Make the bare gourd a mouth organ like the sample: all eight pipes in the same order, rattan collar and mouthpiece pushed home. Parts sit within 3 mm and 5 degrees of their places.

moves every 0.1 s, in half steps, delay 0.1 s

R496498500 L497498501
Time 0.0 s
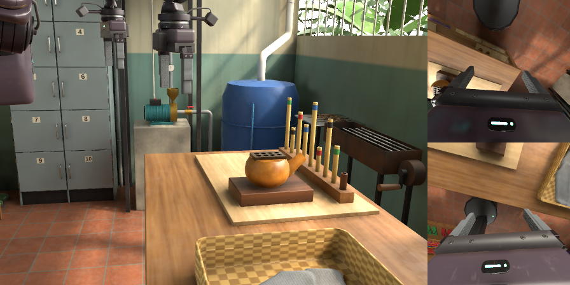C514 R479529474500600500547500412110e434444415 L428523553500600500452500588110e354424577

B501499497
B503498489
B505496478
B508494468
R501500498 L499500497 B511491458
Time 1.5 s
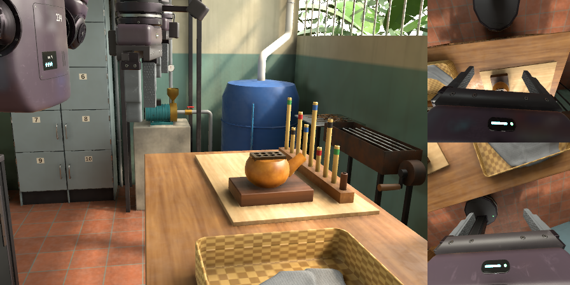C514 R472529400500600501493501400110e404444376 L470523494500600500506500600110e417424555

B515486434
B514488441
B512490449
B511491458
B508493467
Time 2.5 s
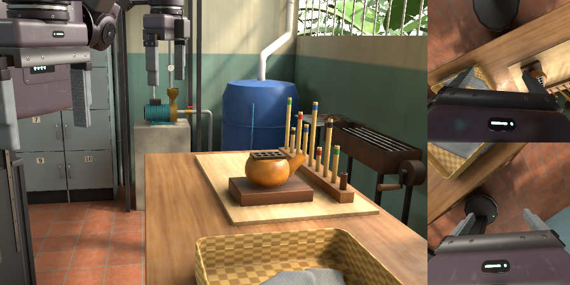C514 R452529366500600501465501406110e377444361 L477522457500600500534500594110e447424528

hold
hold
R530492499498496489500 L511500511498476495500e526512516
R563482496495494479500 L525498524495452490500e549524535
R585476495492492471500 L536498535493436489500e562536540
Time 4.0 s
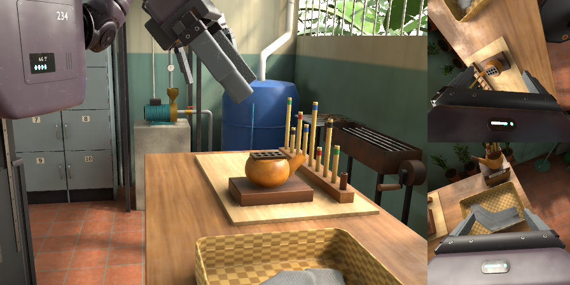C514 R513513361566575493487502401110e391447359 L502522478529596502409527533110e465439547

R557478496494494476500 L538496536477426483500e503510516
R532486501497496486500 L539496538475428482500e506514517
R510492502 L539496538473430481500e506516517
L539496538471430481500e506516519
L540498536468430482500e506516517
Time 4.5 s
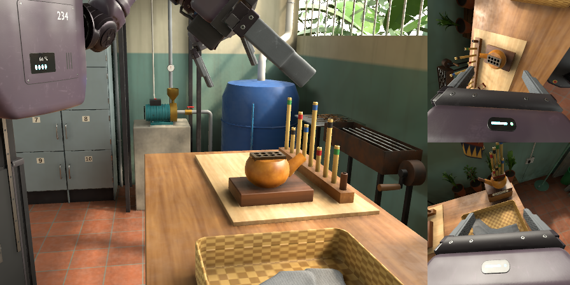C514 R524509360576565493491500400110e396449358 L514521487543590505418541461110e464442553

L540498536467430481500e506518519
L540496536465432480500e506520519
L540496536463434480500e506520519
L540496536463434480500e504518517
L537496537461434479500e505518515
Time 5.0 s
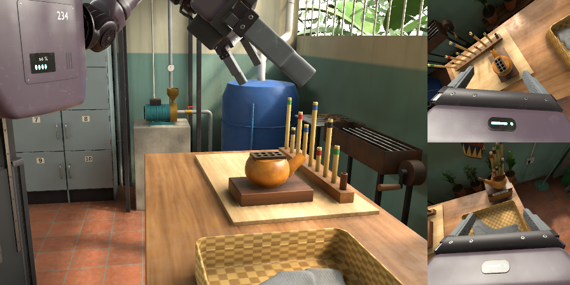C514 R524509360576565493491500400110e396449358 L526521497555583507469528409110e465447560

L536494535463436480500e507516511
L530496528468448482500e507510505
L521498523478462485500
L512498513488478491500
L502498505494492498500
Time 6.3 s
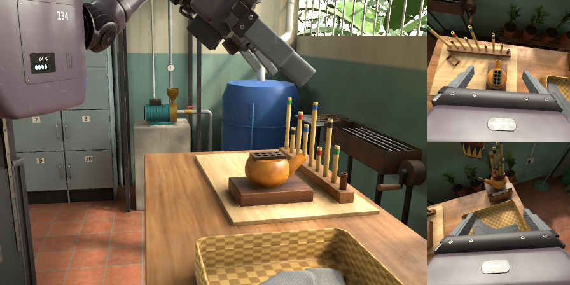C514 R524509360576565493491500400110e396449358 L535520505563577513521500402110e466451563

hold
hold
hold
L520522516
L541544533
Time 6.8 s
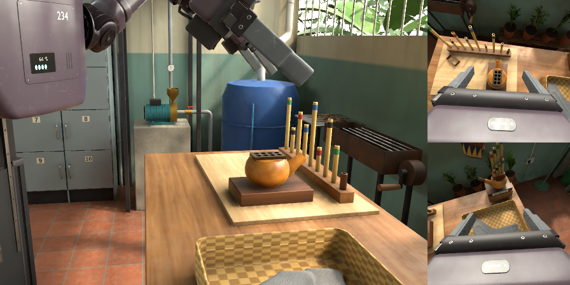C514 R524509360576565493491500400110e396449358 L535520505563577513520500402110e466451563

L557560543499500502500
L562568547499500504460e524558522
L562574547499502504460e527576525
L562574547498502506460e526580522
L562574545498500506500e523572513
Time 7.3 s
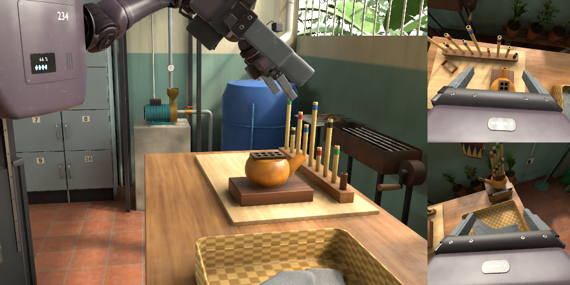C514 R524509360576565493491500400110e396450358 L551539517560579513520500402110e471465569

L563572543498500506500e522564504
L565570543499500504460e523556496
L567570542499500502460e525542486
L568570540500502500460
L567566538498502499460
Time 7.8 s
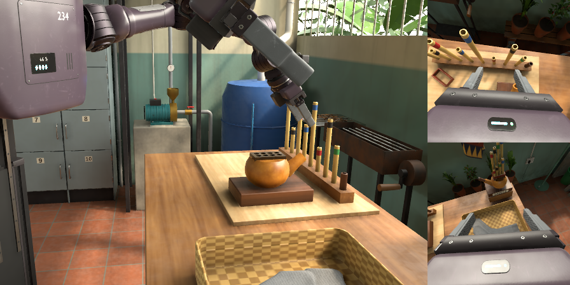C514 R524509360576565493491500400110e396450358 L570559530556582512521501402070e477481570

L556554532
L542540524e524528475
L521520512e516524485
L506504502
L499496497
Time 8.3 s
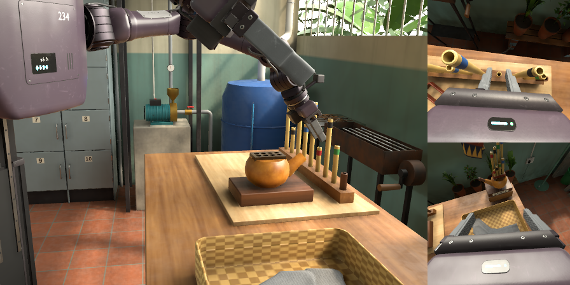C514 R524509360576565493491500400110e396450358 L582571537556582511520500402030e482488565

hold
hold
hold
hold
hold
hold
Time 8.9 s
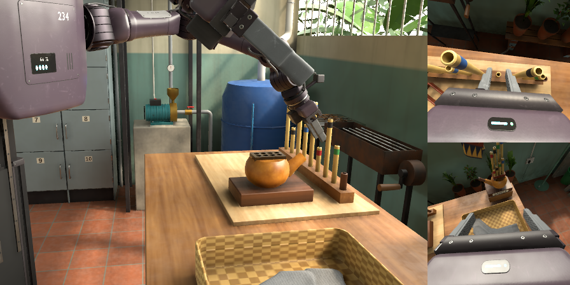C514 R524509360576565493491500400110e396450358 L582571536556582511520500402030e482488565

hold
L503518499
L506540500
L504546500
L503536499
L498520499
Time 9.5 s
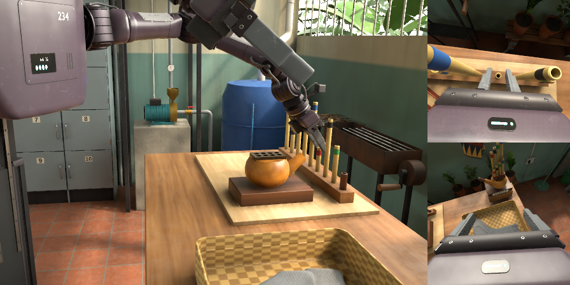C514 R524509360576565493491500400110e396450358 L584580536556582511520500402030e484492562

hold
hold
L498496499500500500470
R498498499
hold
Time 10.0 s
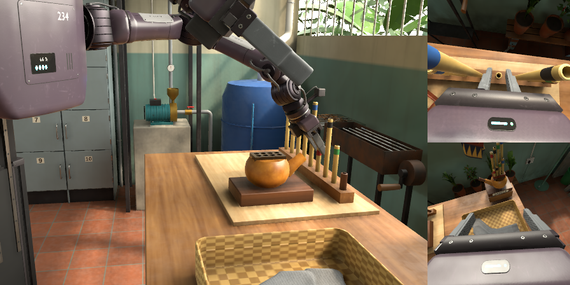C514 R524509360576565493491500400110e396450358 L584581536556582511520500402030e484492562

hold
L496498500
hold
hold
L498498499
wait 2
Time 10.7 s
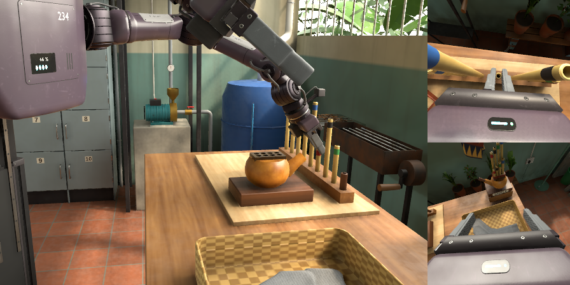C514 R524509360576565493491500400110e396449358 L584581536556582511520500402013e484492562

L498480499
L498462499
L496450500
L492444499
L479432488
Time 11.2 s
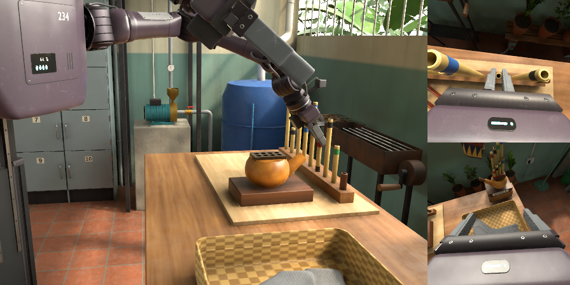C514 R524509360576565493491500400110e396450358 L583571536556582511520500402013e482489564

L463422473
L447424465e487470512
L437432457502500501500
L432436453502504501500
L432440449500508500500
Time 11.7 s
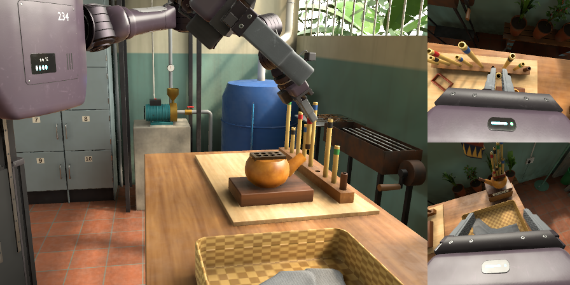C514 R524509360576565493491500400110e396450358 L571554528557582511519500402013e478483569

L430446448500516500500
L427456445499524502500
L424482442501526503500
L427510443501526503500
L450532462499518502500e496504505
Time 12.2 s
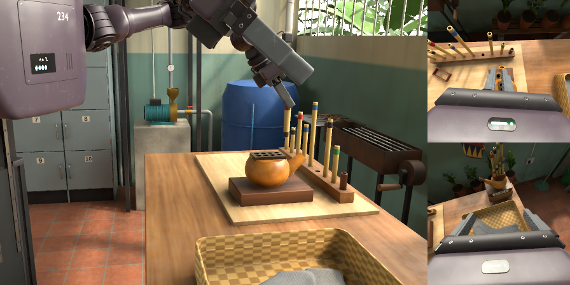C514 R524509360576565493491500400110e396450358 L550545511557582500498501400013e473481575

L475540482497508501500
L491528495
L496512500500502500500
hold
hold
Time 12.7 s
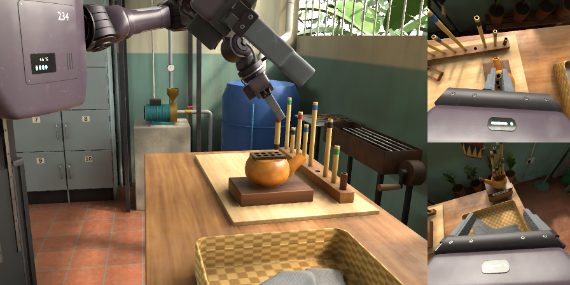C514 R524509360576565493491500400110e396450358 L547551509557582497494500400013e472483575

hold
hold
L498504499
L498512499
L498516499
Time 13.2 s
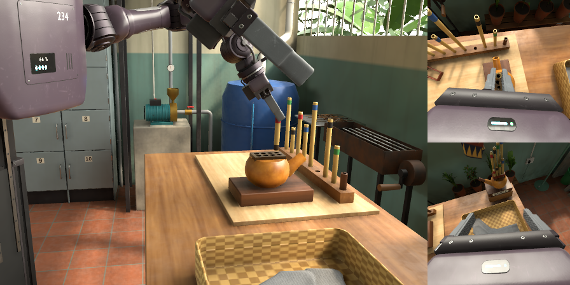C514 R524509360576565493491500400110e396450358 L547552509557582497494500400013e472483575

L497518501
L497524501
L497532501
L498538499
L498536499
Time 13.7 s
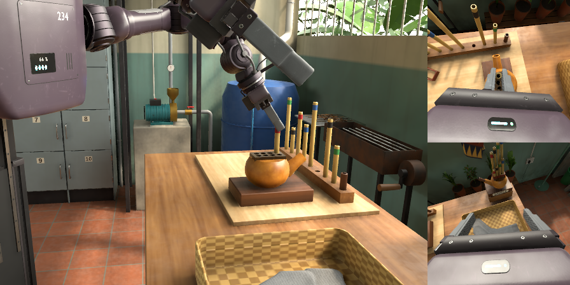C514 R524509360576565493491500400110e396450358 L547559509557582497494500400013e473485575

L497520501
L497504501
hold
hold
hold
hold
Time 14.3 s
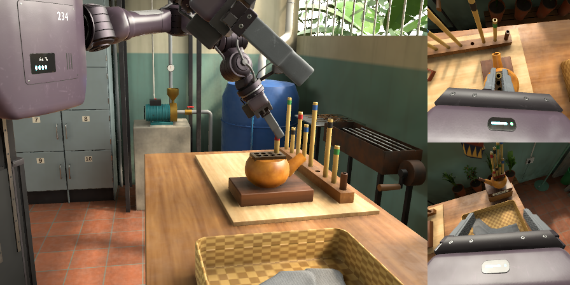C514 R524509360576565493491500400110e396450358 L547563509557582497494500400013e473486575

L497500501500500500510
hold
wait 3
L498498499
hold
L498496499
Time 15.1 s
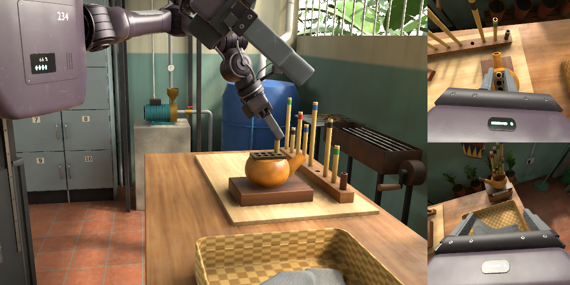C514 R524509360576565493491500400110e396450358 L547563509557582497494500400023e473486575

hold
hold
hold
hold
hold
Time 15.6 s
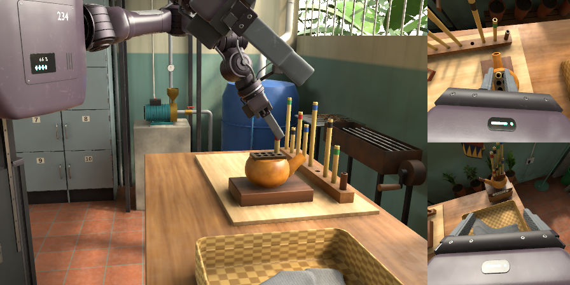C514 R524509360576565493491500400110e396450358 L547563509557582497494500400023e473486575

L499474502
L500450511500500500507
L508450537500498500500
L516460566500496500500
L521470587500494500500
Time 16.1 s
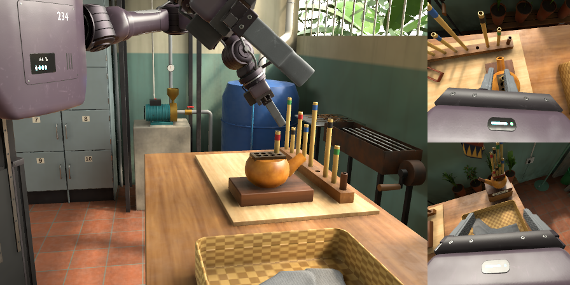C514 R524509360576565493491500400110e396450358 L549553516557582497495500400023e468486580

L526478595500492500500
L527490598500490500500
L526502597500490500500
L522514596501490498500
L520524595501488498500
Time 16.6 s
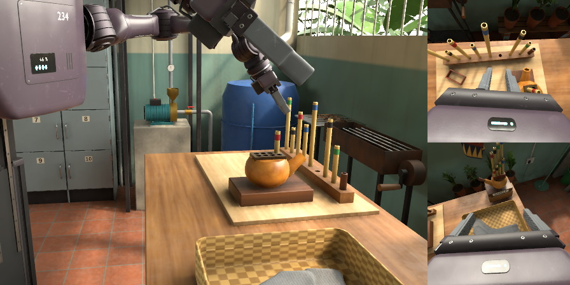C514 R524509360576565493491500400110e396450358 L556552541557582501503500400030e460490586

L516534594500488500500
L516536594500488500500
L516532594501490498500
L516526594501490498500
L523522592503490499500
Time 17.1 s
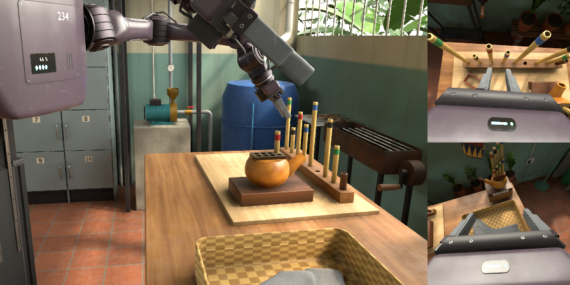C514 R524509360576565493491500400110e396450358 L562562570557582508515500401030e453495590

L535522584501492498500
Re508500501 L541520562500494500500e537484480
L537514539500496500500e541480475
L524502515501496498500e530488483
L505500504
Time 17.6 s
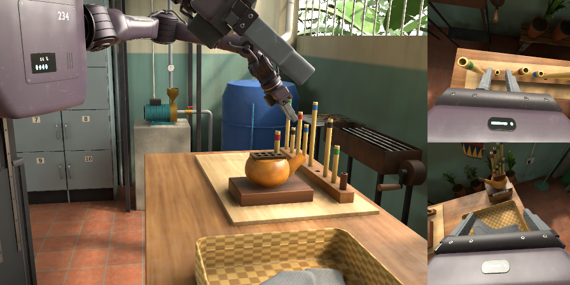C514 R524509360576565493491500400110e396449358 L572567585556582511520500402030e459492587

hold
hold
hold
hold
L503520499
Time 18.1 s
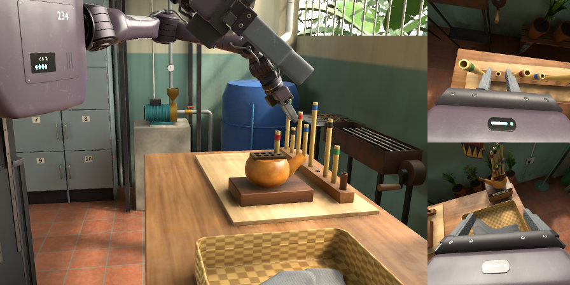C514 R524509360576565493491500400110e396449358 L572567585556582512520500402030e460492586

L506540500
L504544501
L502536501
L499518497
L496502499
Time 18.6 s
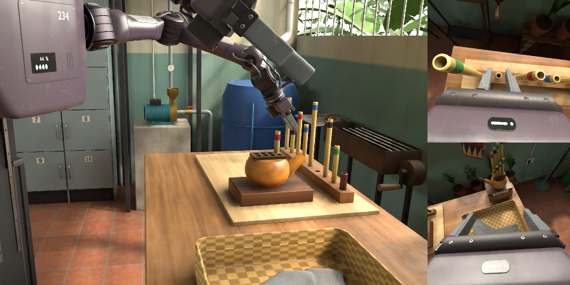C514 R524509360576565493491500400110e396449358 L574577586556582512520500402030e463493584

hold
L496496499500500500470
L498498499
hold
hold
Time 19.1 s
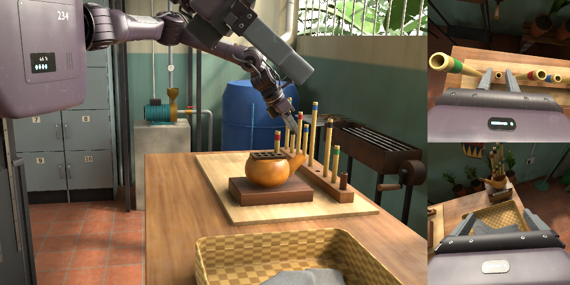C514 R524509360576565493491500400110e396449358 L574577586556582512520500402030e464493584

hold
hold
hold
hold
hold
hold
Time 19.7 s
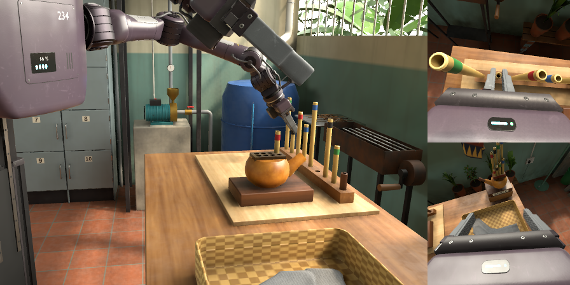C514 R524509360576565493491500400110e396449358 L574577586556582512520500402013e464493584

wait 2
L496480499
L496460499
L495450496
L489448489
L471446470
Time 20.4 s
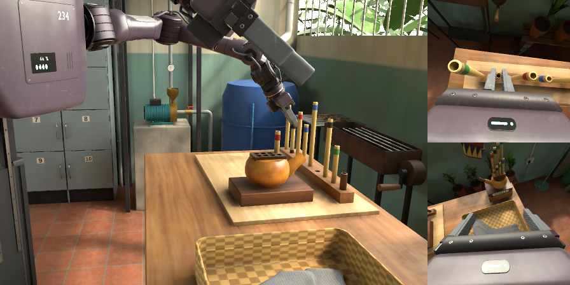C514 R524509360576565493491500400110e396449358 L573571585556582511520500402013e462493585

L453446448
L444448434500504500500
L443456423500508500500
L449468413500512500500
L457478405499518502500
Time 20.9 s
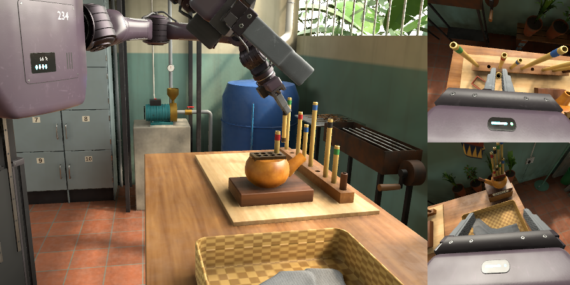C514 R524509360576565493491500400110e396449358 L562557571557582510517500402013e452494590

L459482399499524502500
L459480399500524500500
L458476401500524500500
L458476401500524500500
L457476403500520500500
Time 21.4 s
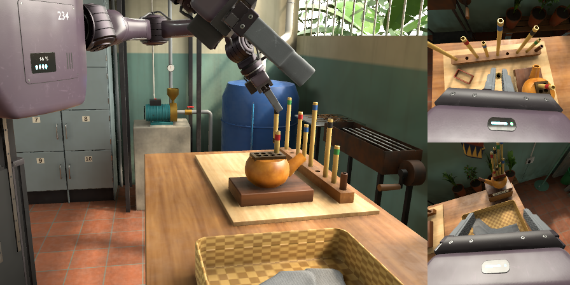C514 R524509360576565493491500400110e396449358 L551551545558582499497500400013e451494591

L459476404499514502500
L461476404499508502500
L462480407500504500500e551464466
L469484418e549462465
L480486433
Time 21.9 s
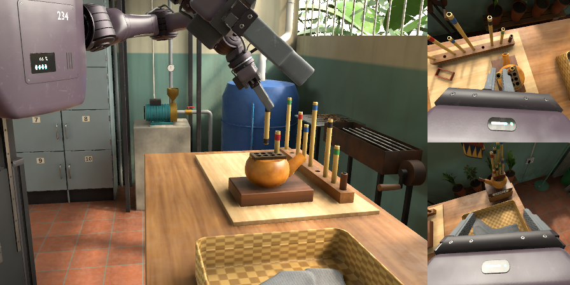C514 R524509360576565493491500400110e396450358 L540546518557582492485500401013e460489585

L503504456
L525516479
L521514495
L508504501
hold
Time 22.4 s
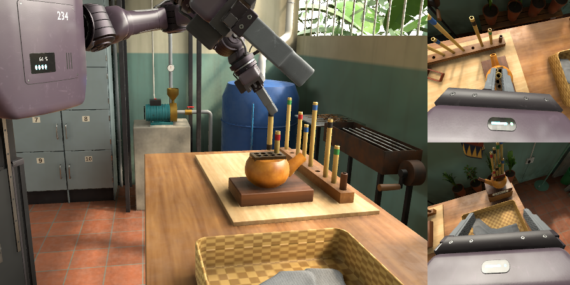C514 R524509360576565493491500400110e396449358 L542547507557582492485500401013e469485579

hold
hold
hold
L499506502
L497512501
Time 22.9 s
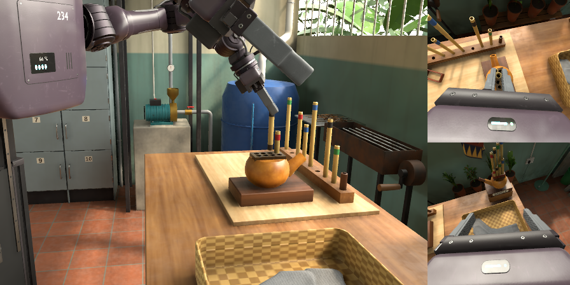C514 R524509360576565493491500400110e396449358 L542547507557582492485500401013e469485579

L497514501
L497516501
L497526501
L497534501
L498536499
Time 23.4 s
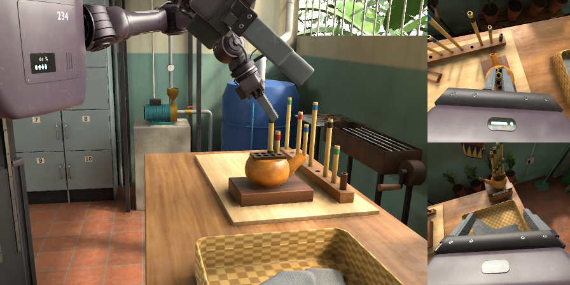C514 R524509360576565493491500400110e396449358 L542552508557582492485500401013e469486579

L498534499
L497520501
hold
hold
hold
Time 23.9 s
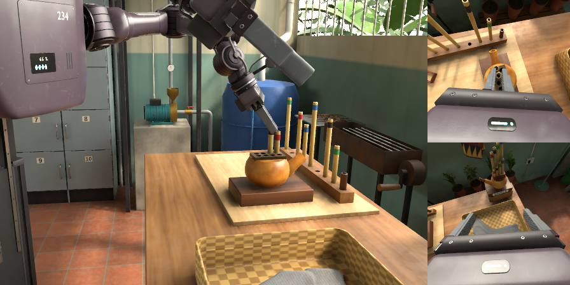C514 R524509360576565493491500400110e396449358 L542559508557582492485500401013e469488579

hold
hold
L498500499499500502510
hold
L498500499500500500500
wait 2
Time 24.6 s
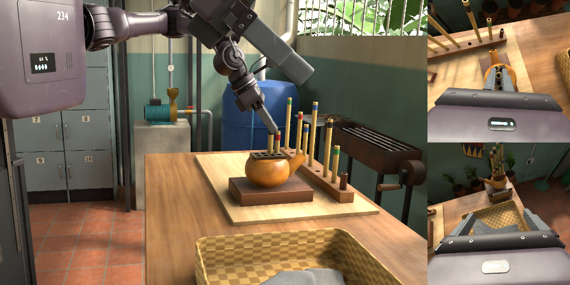C514 R524509360576565493491500400110e396449358 L542559508557582492485500401015e469488579

hold
hold
hold
hold
L498472499
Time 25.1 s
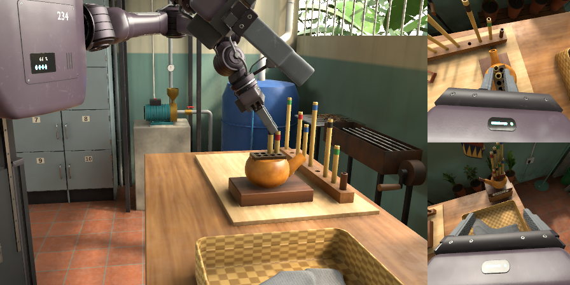C514 R524509360576565493491500400110e396449358 L542559508557582492485500401023e469488579

L506448500500500500507
L531444503
L560458505
L581484505501496498500e536478462
L590512506500492496500
